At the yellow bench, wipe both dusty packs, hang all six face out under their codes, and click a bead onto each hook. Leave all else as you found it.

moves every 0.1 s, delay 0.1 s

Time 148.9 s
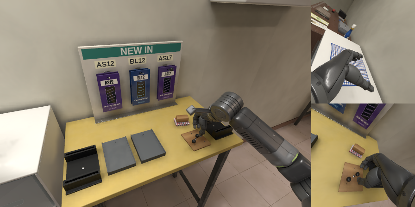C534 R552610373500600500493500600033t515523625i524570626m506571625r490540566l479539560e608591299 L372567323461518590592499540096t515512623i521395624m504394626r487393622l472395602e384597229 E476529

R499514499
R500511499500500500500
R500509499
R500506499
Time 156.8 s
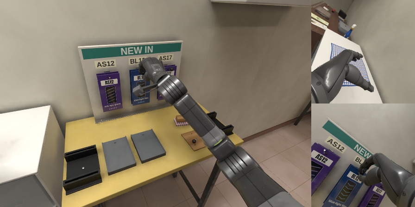C534 R490560404466557575477418552011t514532624i524556625m506560626r490543556l478542551e567597319 L372567323461518590592499540096t515512623i521395624m504394626r487393622l472395602e384597229 E476529

Ri500506500m500503500r500500503
Rt501499500r500499504l501498505
Rr500498507l501499503
Rl501499506
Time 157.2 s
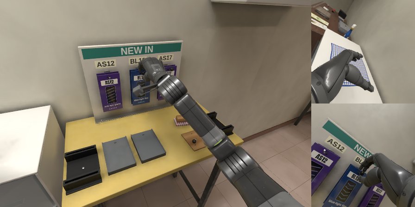C534 R490560404466557575477418553019t514529624i524562625m506564626r490542558l478541552e567597319 L372567323461518590592499540096t515512623i521395624m504394626r487393622l472395602e384597229 E476529

Rt500501500r500499505
R501498498r500500502l500499504
R502496496r500500502
R504494493r500500501
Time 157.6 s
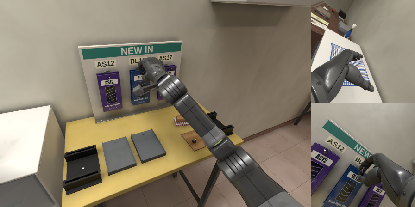C534 R490560404466557575477418552019t515530624i524563625m506564626r490540565l479540558e567597319 L372567323461518590592499540096t515512623i521395624m504394626r487393622l472395602e384597229 E476529

R505493491
R505493491
R504495494
hold
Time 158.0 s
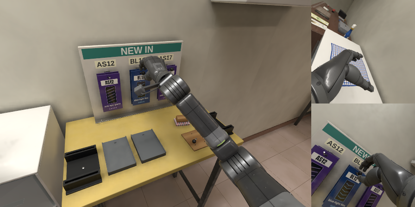C534 R492558401466557575477418552019t515530624i524563625m506564626r490540566l478539559e569597319 L372567323461518590592499540096t515512623i521395624m504394626r487393622l472395602e384597229 E476529

hold
hold
Rt500505500i500495500m501494499
hold
Rt500505500i500495500m500494500
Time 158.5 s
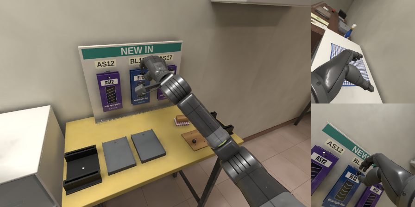C534 R492558401466557575477418553017t515531624i524562625m506563626r490540566l478539559e569597319 L372567323461518590592499540096t515512623i521395624m504394626r487393622l472395602e384597229 E476529

Rt500505500i500495500m500495500
Rt500504500i500495500m500495500
Rt500505500i500495500m500495500
Rt500505500i499495500m500495500
